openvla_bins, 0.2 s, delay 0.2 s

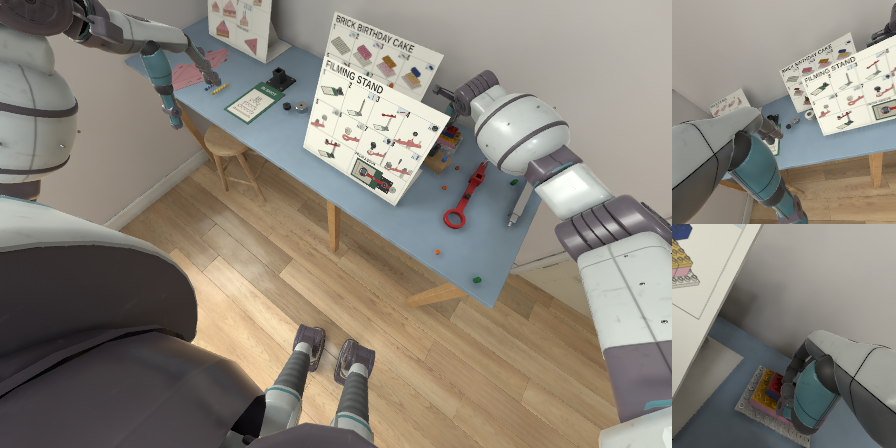R 408 -369 848, -6 36 93, 56 -76 33, 0, tips 24 49 129, 28 65 131, 9 54 83. L -306 -274 486, 0 41 91, -31 87 -39, 119, tips 21 14 152, 30 -130 154, 6 -130 154. Base. Camera 678, 0 -41 -91

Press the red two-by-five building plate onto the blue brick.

128 128 128 128 128 128 0 127 123 130 127 131 130 128 128 138 128 128 128 128 128 128 255 128 128 128 128 128 128 128 128 128 128 128 128
